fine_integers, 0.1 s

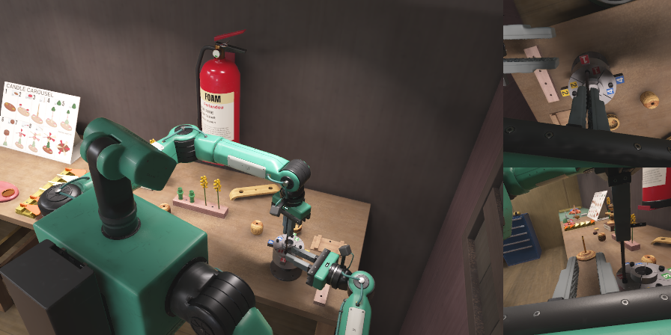R 438 -229 188, -2 100 0, 100 2 1, 24. L 494 -181 209, 0 0 -100, 19 98 0, 4. Base. Camera -334 -578 1085, 68 44 -58, 56 -83 3
43757,-22947,18779,-11947,-12200,-12022,2394,49448,-18050,20892,2945,31255,-6,410,0,0,0

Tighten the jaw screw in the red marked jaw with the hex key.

43752,-22943,18784,-11947,-12201,-12023,2394,49481,-17958,20900,-4555,30988,-43,0,-3,5,3
